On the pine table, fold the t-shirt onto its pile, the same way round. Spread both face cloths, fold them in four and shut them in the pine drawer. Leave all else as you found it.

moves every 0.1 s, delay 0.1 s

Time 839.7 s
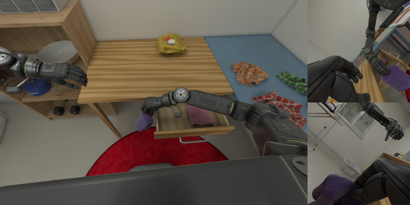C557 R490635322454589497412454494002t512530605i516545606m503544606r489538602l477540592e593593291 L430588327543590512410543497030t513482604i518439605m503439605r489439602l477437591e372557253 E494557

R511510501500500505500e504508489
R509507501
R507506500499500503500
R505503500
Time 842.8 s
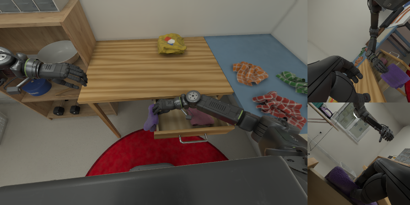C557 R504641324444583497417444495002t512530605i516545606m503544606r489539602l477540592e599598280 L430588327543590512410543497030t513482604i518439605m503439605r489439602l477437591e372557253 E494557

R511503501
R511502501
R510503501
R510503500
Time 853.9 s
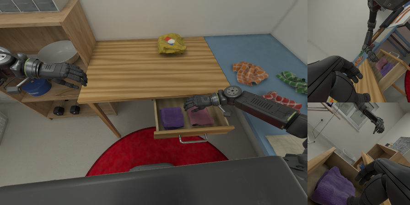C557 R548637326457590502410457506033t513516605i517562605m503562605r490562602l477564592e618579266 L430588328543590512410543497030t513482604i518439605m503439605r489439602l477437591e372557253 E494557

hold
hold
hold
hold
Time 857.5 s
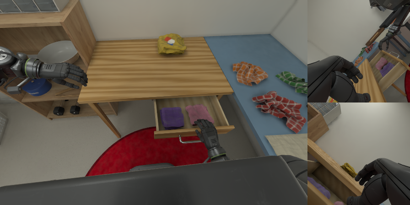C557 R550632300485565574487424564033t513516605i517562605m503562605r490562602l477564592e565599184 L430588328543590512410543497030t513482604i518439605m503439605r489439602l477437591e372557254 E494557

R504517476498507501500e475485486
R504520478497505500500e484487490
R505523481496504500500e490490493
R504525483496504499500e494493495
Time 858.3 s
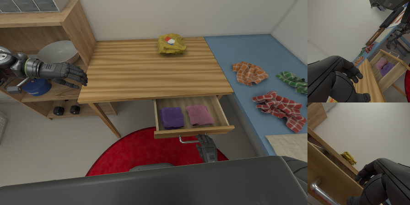C557 R553646287495571571495429570033t513516605i517562605m503562605r490562602l477564592e552593178 L430588328543590512410543497030t513482604i518439605m503439605r489439602l477437591e372557254 E494557

R501518495495501500500
R501514497496501500500
R501509498
hold
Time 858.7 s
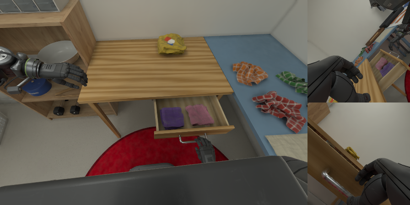C557 R553651285496574567496433574033t513516605i517562605m503562605r490562602l477564592e554593179 L430588328543590512410543497030t513482604i518439605m503439605r489439602l477437591e372557254 E494557

hold
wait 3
R501502501
R501504502
R501506503
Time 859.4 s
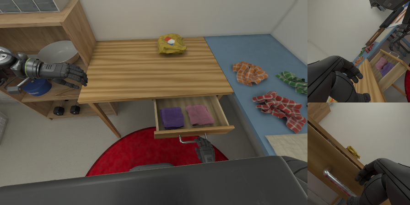C557 R553652285496575566496434575033t513516605i517562605m503562605r490562602l477564592e554594179 L430588328543590512410543497030t513482604i518439605m503439605r489439602l477437591e372557254 E494557

R500507504
R500507504
R500507505
R501507504
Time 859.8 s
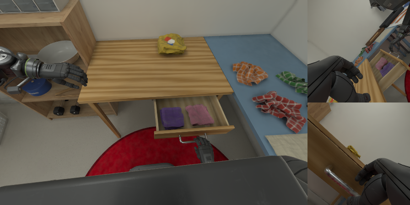C557 R553654287496575566496434575033t513516605i517562605m503562605r490562602l477564592e554595180 L430588328543590512410543497030t513482604i518439605m503439605r489439602l477437591e372557254 E494557

R501507504499500500500
R501507504
R501507505
R501507505
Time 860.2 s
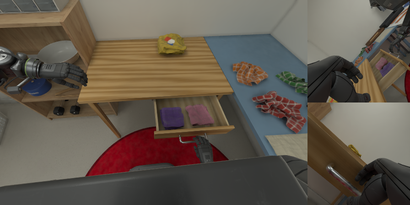C557 R553656288496575566496434575033t513516605i517562605m503562605r490562602l477564592e554597181 L430588328543590512410543497030t513482604i518439605m503439605r489439602l477437591e372557254 E494557

R501507504
R500507504
R500507504
R500507504
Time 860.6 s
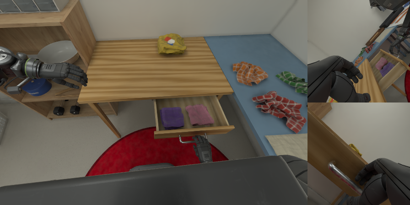C557 R553658290496575566496434575033t513516605i517562605m503562605r490562602l477564592e554599183 L430588328543590512410543497030t513482604i518439605m503439605r489439602l477437591e372557254 E494557

R501507504500499500500
R501507504
R501506504
hold
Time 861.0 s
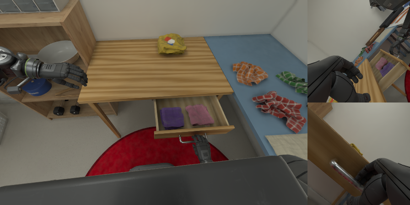C557 R553659291496575566495434575033t513516605i517562605m503562605r490562602l477564592e554601185 L430588328543590512410543497030t513482604i518439605m503439605r489439602l477437591e372557254 E494557

hold
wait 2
Rt500507500i500496501m500495500r500495500l500495500
hold
Ri500495500m500495500r500495500l500495500
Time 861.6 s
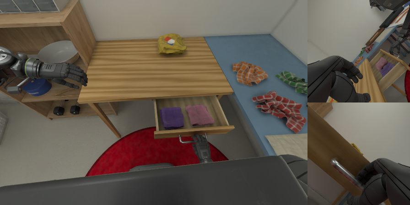C557 R553660292496575566495434575031t513517605i517561605m503561605r490561602l477563592e554602185 L430588328543590512410543497030t513482604i518439605m503439605r489439602l477437591e372557254 E494557

Rt500505500i500493500m500494500r500495500l500495500
Rt500504500i500493500m500495500r500495500l500495500
Rt500504500i500494500m500494500r500495500l500495500
Rt500505500i500493500m500494500r500495500l500495500
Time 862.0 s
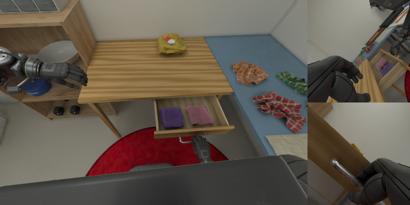C557 R553660292496575566495434575015t513525605i517553606m503553606r490554602l477555592e554602185 L430588328543590512410543497030t513482604i518439605m503439605r489439602l477437591e372557254 E494557

Rt500505500i500493500m500494500r500495500l500495500
Rt500505500i500493500m500494500r500495500l501500500
Rt500506500m500494500r500495500l501501500
Rt500506500i500498499m500495500r500495500
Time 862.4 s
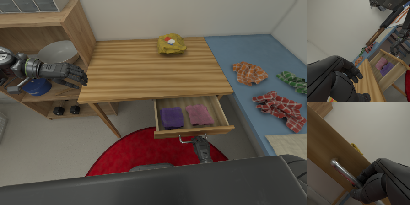C557 R553660292496575566495434575004t513531605i517548607m503546606r490548602l477553592e554602185 L430588328543590512410543497030t513482604i518439605m503439605r489439602l477437591e372557254 E494557

Ri500496498m500498499r500494500l500499500
Rt500507497i500490497m500499499l500499500
Rt502516492i499485495m500497497r500496498
Rt503525485i498480492m501494496r501494497l500498499
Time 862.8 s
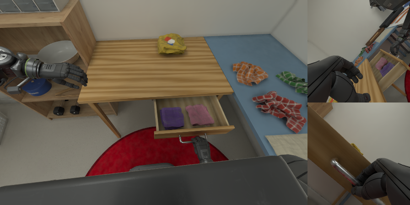C557 R553660292495575566495434575000t513535605i518547606m503543605r489545603l477553592e554602185 L430588328543590512410543497030t513482604i518439605m503439605r489439602l477437591e372557254 E494557

Ri498479491r501494497
Rt503523487m501495497r501496498
hold
Rt503522488i498479490
Rm500496498
hold
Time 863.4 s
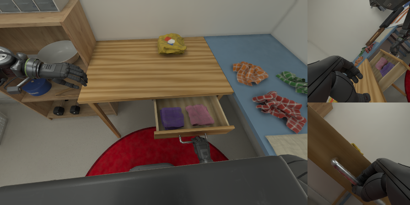C557 R553660292495575565495434575000t514538603i518545606m504540603r490543602l477552591e555602185 L430588328543590512410543497030t513482604i518439605m503439605r489439602l477437591e372557253 E494557

hold
Rt503523487i498481491
R500501499
R500501501
R500500503
R500500505
R500500507
R500500508i499482492
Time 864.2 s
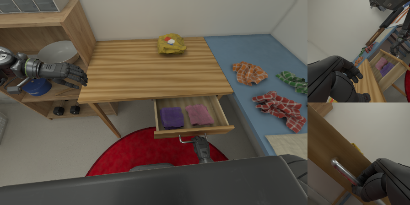C557 R552661293496576565495434575000t513537603i517544606m504540603r490541601l477551591e554603186 L430588328543590512410543497030t513482604i518439605m503439605r489439602l477437591e372557254 E494557

R500500510
R500500511
R500500511
R500500511
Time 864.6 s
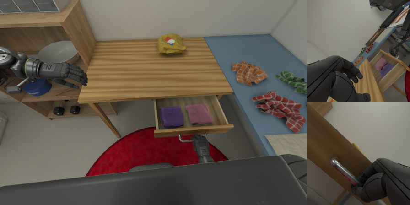C557 R552661296496575566495434575000t513537603i517543606m504539603r490540600l477551591e555604188 L430588328543590512410543497030t513482604i518439605m503439605r489439602l477437591e372557254 E494557

R500499511
R500499511
R500500511
R500500511
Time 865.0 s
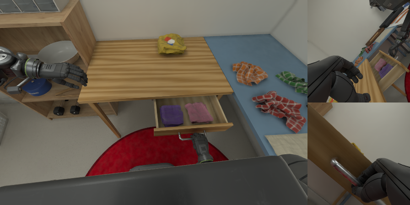C557 R552661298496575566495434575000t513537603i517543606m504539603r490540600l477551591e555606189 L430588328543590512410543497030t513482604i518439605m503439605r489439602l477437591e372557254 E494557

R500500511
R500500511
R500500511
R500500511
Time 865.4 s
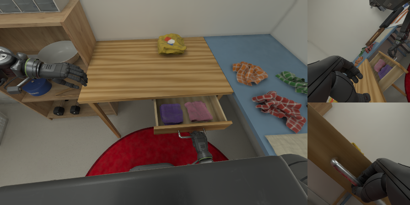C557 R552661300496575566495434575000t513537603i517543606m504539603r490540600l477551591e555607191 L430588328543590512410543497030t513482604i518439605m503439605r489439602l477437591e372557254 E494557

R500500511
R500499511
R500500511
R500500511
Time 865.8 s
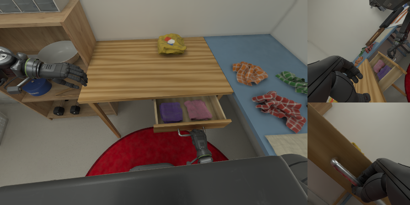C557 R552661303496575566495434575000t513537603i517543606m504539603r490540600l477551591e556609192 L430588328543590512410543497030t513482604i518439605m503439605r489439602l477437591e372557254 E494557

R500500511
R500500511
R500499511
R500499511
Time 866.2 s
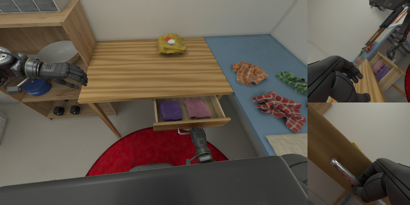C557 R552661306496575566495434575000t513537603i517543606m504539603r490540600l477551591e556610194 L430588328543590512410543497030t513482604i518439605m503439605r489439602l477437591e372557254 E494557

R500500511
R500500511
R500500511
R500499511
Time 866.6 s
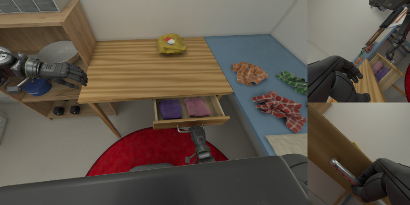C557 R552661308496575566495434575000t513537603i517543606m504539603r490540600l477551591e556611196 L430588328543590512410543497030t513482604i518439605m503439605r489439602l477437591e372557254 E494557

R500499511
R500500511
R500500511
R500500511
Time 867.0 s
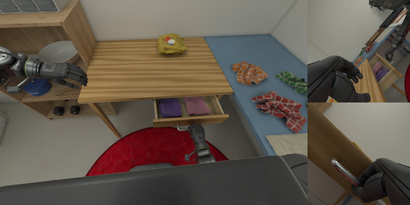C557 R551661310496575566495434575000t513537603i517543606m504539603r490540600l477551591e557613197 L430588328543590512410543497030t513482604i518439605m503439605r489439602l477437591e372557254 E494557

R500500510
R500499510
R500499510
R500499511
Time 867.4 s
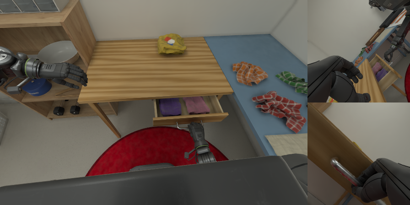C557 R551661313496575566495434575000t513537603i517543606m504539603r490540600l477551591e557614199 L430588328543590512410543497030t513482604i518439605m503439605r489439602l477437591e372557254 E494557

R500500511
R500500511500501500500
R500500511
R500499511
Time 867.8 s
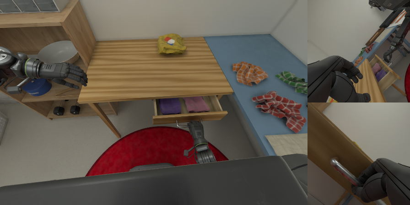C557 R551661315496575566495434575000t513537603i517542606m504539603r490540600l477551591e558615201 L430588328543590512410543497030t513482604i518439605m503439605r489439602l477437591e372557254 E494557

R500499511
R500499510
R500499510
R500499511
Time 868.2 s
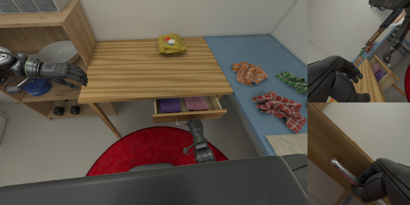C557 R551661318496575566496434575000t513537603i517542605m504539603r490540600l477551591e557616203 L430588328543590512410543497030t513482604i518439605m503439605r489439602l477437591e372557254 E494557

R500499511
R500500511
R500500510
R500499510
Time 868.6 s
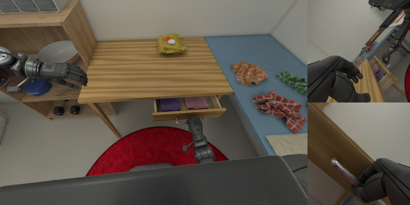C557 R551661320496575566496434575000t513537603i517542606m504539603r490540600l477551591e558618205 L430588328543590512410543497030t513482604i518439605m503439605r489439602l477437591e372557254 E494557

R500499511
R500499511
R500499511
R500499510
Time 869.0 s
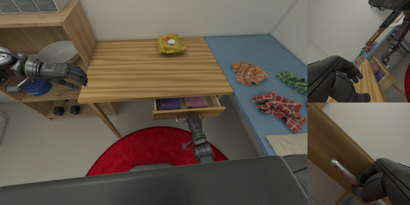C557 R551661323496575566496434575000t513537603i517542605m504539603r490540600l477551591e558619207 L430588328543590512410543497030t513482604i518439605m503439605r489439602l477437591e372557254 E494557

R500499511
R500499511
R500499511
R500499510
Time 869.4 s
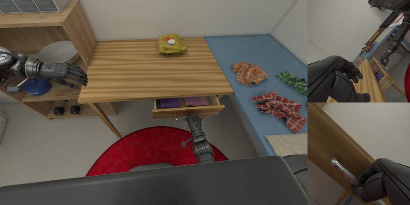C557 R551661325496575566496434575000t513537603i517542605m504539603r490540600l477551591e558620209 L430588328543590512410543497030t513482604i518439605m503439605r489439602l477437591e372557254 E494557

R500499510
R500499510
R500499510
R500499510
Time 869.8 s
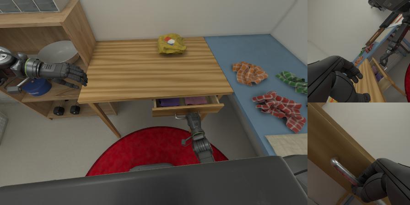C557 R550661327496575566496434575000t513537603i517542605m504539603r490540600l477551591e559621211 L430588328543590512410543497030t513482604i518439605m503439605r489439602l477437591e372557254 E494557

R500499511
R500499511
R500499511
R500499510
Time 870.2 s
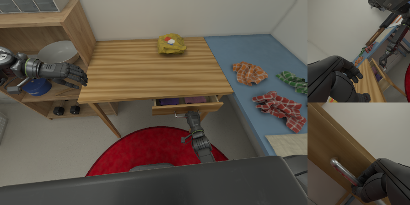C557 R550661330496575566496434575000t513537603i517542605m504539603r490540600l477551591e559622214 L430588328543590512410543497030t513482604i518439605m503439605r489439602l477437591e372557254 E494557

R500499510
R500499510
R500499511
R500499511
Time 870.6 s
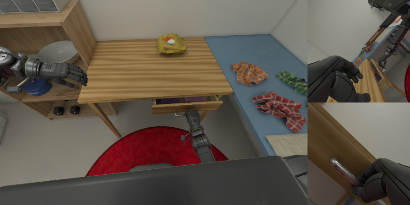C557 R550661333496575566496434575000t513537603i517542605m504539603r490540600l477551591e559622216 L430588328543590512410543497030t513482604i518439605m503439605r489439602l477437591e372557254 E494557

R500499511
R500499510
R500499510
R500499510
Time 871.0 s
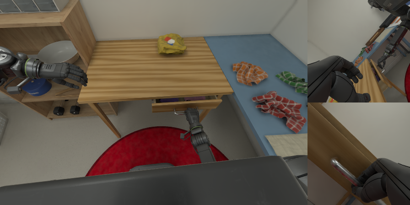C557 R550661335496575566496434575000t513537603i517542605m504539603r490540600l477551591e560623218 L430588328543590512410543497030t513482604i518439605m503439605r489439602l477437591e372557254 E494557

R500499511
R500499511
R500499511
R500499510
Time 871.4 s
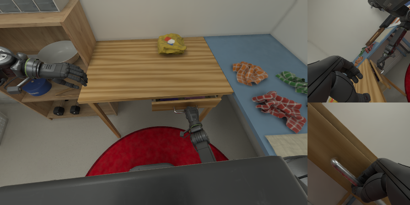C557 R550661338496575566496434575000t513537603i517542605m504539603r490540600l477551591e560624220 L430588328543590512410543497030t513482604i518439605m503439605r489439602l477437591e372557254 E494557

R500499510
R500499510
R500499510
R500499510
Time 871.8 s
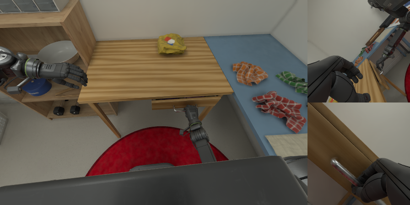C557 R550661340496575566496434575000t513537603i517542605m504539603r490540600l477551591e560625223 L430588328543590512410543497030t513482604i518439605m503439605r489439602l477437591e372557254 E494557

R500499511
R500499511
R500499510
R500499510
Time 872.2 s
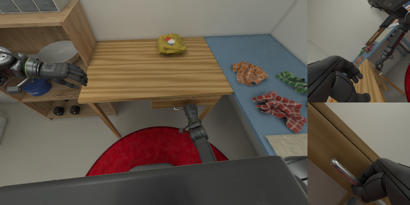C557 R549661343496575566496434575000t513537603i517542605m504539603r490540600l477551591e561625225 L430588328543590512410543497030t513482604i518439605m503439605r489439602l477437591e372557254 E494557

R500499510
R500499510
R501499509
hold
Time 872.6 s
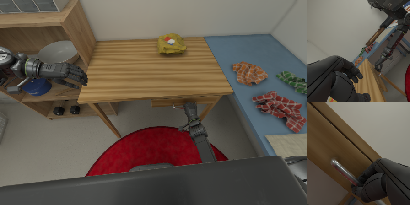C557 R549661345496575566496434575000t513537603i517542605m504539603r490540600l477551591e561626227 L430588328543590512410543497030t513482604i518439605m503439605r489439602l477437591e372557254 E494557

R501499505
hold
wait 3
R501499504
R501499506
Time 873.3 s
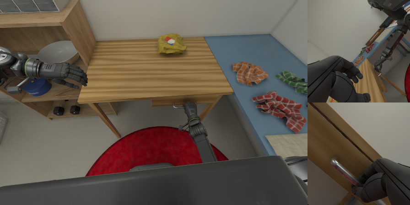C557 R549661346496575566496434575000t513537603i517542605m504539603r490540600l477551591e561626228 L430588328543590512410543497030t513482604i518439605m503439605r489439602l477437591e372557254 E494557

R501499507
R500499508
R500499507
R500499507
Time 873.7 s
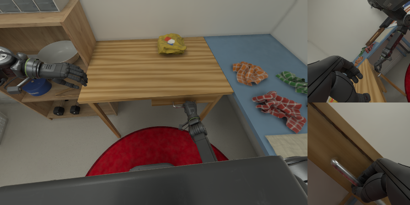C557 R549661347496575566496434575000t513537603i517542605m504539603r490540600l477551591e561626229 L430588328543590512410543497030t513482604i518439605m503439605r489439602l477437591e372557254 E494557

R501499507
R501499507
R501499507e507500508
R500499508e507500508
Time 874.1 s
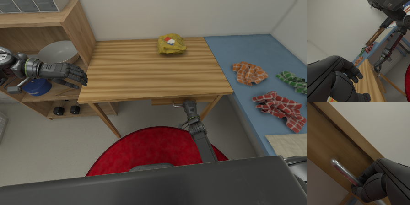C557 R549661348496575566496434575000t513537603i517542605m504539603r490540600l477551591e561626231 L430588328543590512410543497030t513482604i518439605m503439605r489439602l477437591e372557254 E494557

R500498508e507500508
R500497508e507500508
R500496507e508500508
R500501499e502500499
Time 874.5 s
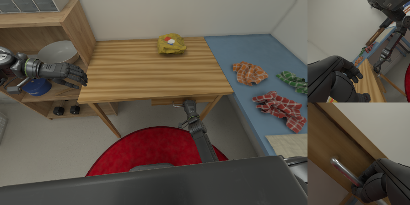C557 R549661350496575566496434575000t513536603i517541605m504539602r490540600l477551591e561626232 L430588328543590512410543497030t513482604i518439605m503439605r489439602l477437591e372557253 E494557

hold
hold
hold
hold
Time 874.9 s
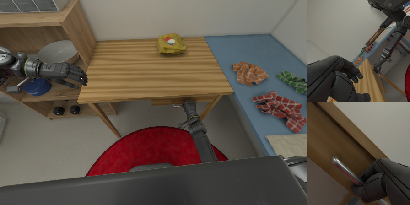C557 R549662349496575566496434575000t512537602i517541605m504539603r490540600l477551591e561626232 L430588328543590512410543497030t513482604i518439605m503439605r489439602l477437591e372557253 E494557

Rt504523487i499485493m499497499
R500501499t503519490i499488495m499499500r500501500l500501501
Rt501510495i500493497m499501501r500502501
Rt500500499i501498499m500503502r499503501
Rt500497500i501500500m500504502r499503501
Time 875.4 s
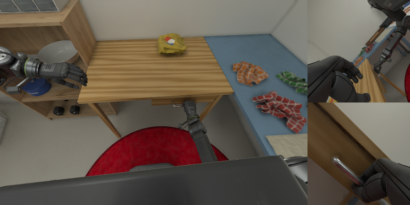C557 R549662349496575566496434575000t512538602i518542605m503540603r490540601l477552592e561626231 L430588328543590512410543497030t513482604i518439605m503439605r489439602l477437591e372557253 E494557

Rt500499499m500503501l500499500
R501501499
Rt500501500
R501500499t500496501i501506502m500505501r500505501l500503500
R501499499t500487502i501514503m500513501r500511501l500508500
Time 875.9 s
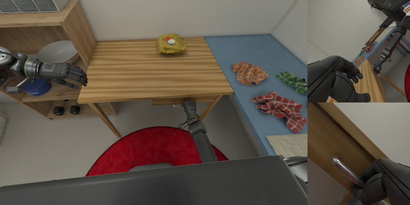C557 R549662349496575566496434575000t511534602i518541605m503543605r489543602l477552592e561626232 L430588328543590512410543497030t513482604i518439605m503439605r489439602l477437591e372557253 E494557

Rt501482501i501521501m500516500r500514500l500509500
Rt501484501i500518500r500515500l500509500
Ri499513499m500512501r500511500l500507500
Rt500496500i499509498m500515501
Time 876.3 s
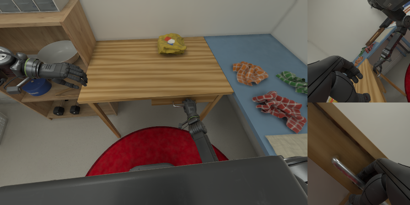C557 R549661349496576565496434575019t512521604i519555608m503551604r489555602l477559592e562626231 L430588328543590512410543497030t513482604i518439605m503439605r489439602l477437591e372557253 E494557

Rt500499500m500515501
Ri499507498m501516502r500503500
Rt501501501m501516503
Rm501517503
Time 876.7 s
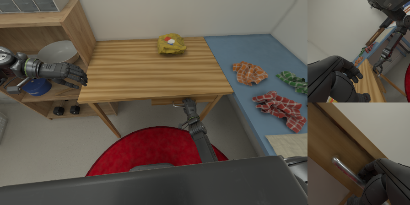C557 R549662349496576565496434575031t512515604i518561605m503556603r489562602l477565592e561626231 L430588328543590512410543497030t513482604i518439605m503439605r489439602l477437591e372557254 E494557

Ri499504500m500518502
R500498502i499504501m500519503
Rm500520503
R500497501m500520503
R500497500m500520502r500499500
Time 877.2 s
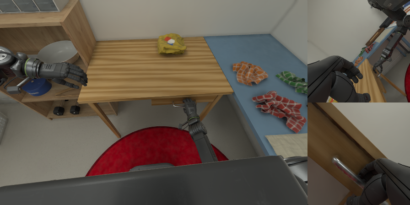C557 R549662348496575566496434575033t513516605i517564604m504559604r489564602l477565592e561626231 L430588328543590512410543497030t513482604i518439605m503439605r489439602l477437591e372557254 E494557

R501497499i501502501e510498499
R501497498i501500501m500519501e510498498
R501497497i501497501e511498498
R500497497i500496500e510498497
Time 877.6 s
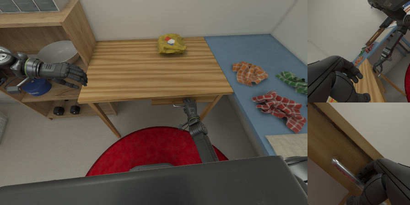C557 R550661347496575566496434575037t513516605i517566605m504565606r489563602l477565592e562626230 L430588328543590512410543497030t513482604i518439605m503439605r489439602l477437591e372557254 E494557

R501496496m499512500e511498497
R501495495m499508500e512497496
R501493494m499504500e514496495
R502491492m500499500e516495493
